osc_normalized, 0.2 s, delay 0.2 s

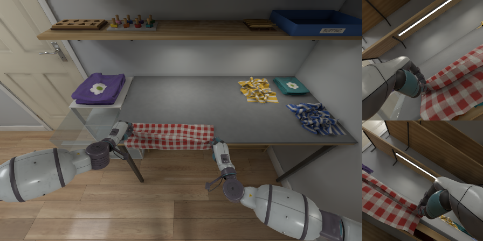R 573 -172 837, 82 7 -57, 57 4 82, 0, tips 21 49 154, 30 59 154, 11 62 155. L 641 292 842, 51 -5 -86, -86 6 -51, 0, tips 25 -57 151, 30 -75 153, 6 -64 154. Base. Head 0 49. Camera 161 0 1495, 66 0 -75, 0 -100 0

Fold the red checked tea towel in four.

[-0.011, -0.003, -0.007, 0.000, -0.115, 0.000, 1.00, 0.000, 0.000, 0.000, 0.000, 0.000, 0.000, 0.000, 0.000, 0.000, -0.014, 0.000, 0.010, -0.018, -0.172, 0.002, 1.00, 0.000, 0.000, 0.000, 0.000, 0.000, 0.000, 0.000, 0.000, 0.000, 0.000, 0.000, 0.000, 0.000, 0.000]
